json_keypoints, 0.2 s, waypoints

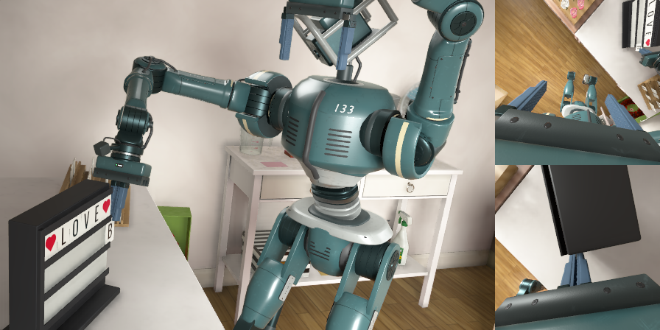R 545 -228 170, 32 14 -94, 41 -91 0, 2. L 399 121 556, 0 0 -100, 0 -100 0, 110. Base. Camera 1288 646 637, -78 -56 -28, -61 79 11
{"right": {"points": [506.9, -244.4, 282.9, 540.4, -217.5, 170.3, 549.5, -237.6, 170.4]}, "left": {"points": [399.1, 120.8, 675.6, 399.2, 55.8, 555.7, 399.2, 185.8, 555.6]}, "base": [0.0, 0.0, 0.000]}

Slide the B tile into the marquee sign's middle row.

{"right": {"points": [509.9, -241.7, 283.7, 544.1, -215.8, 171.2, 552.3, -234.0, 171.3]}, "left": {"points": [398.7, 120.8, 676.1, 398.8, 55.7, 556.1, 398.7, 185.7, 556.0]}, "base": [0.4, 0.1, 0.000]}
